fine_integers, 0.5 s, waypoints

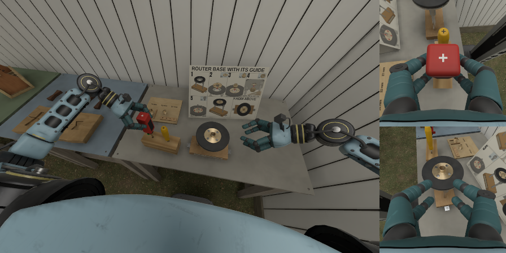R 390 -159 229, 15 81 -57, 98 -18 0, 35, tips 18 -26 130, 19 26 131, -19 25 131, -19 -25 131. L 395 257 205, -7 -70 -71, -100 10 0, 35, tips 18 25 130, 19 -25 131, -19 -25 130, -19 26 131. Base. Head 10 57. Camera 122 13 652, 53 9 -84, 17 -98 0
38958,-15946,22870,-18106,-15083,-9464,3488,1816,-2551,13047,1857,2556,13097,-1857,2520,13083,-1857,-2517,13086,39477,25745,20534,16609,-18303,6843,3456,1802,2546,13017,1857,-2530,13054,-1857,-2498,13036,-1857,2580,13092,0,0,0,1759,9963

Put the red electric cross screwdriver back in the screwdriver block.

38942,-15942,22877,-18094,-15074,-9475,3462,1816,-2543,13048,1857,2528,13091,-1857,2457,13058,-1857,-2543,13089,39484,25778,18277,16621,-18334,6849,1948,1795,-778,11509,1857,2274,9858,-1857,2300,9838,-1857,-2305,9889,5,3,0,1739,9954
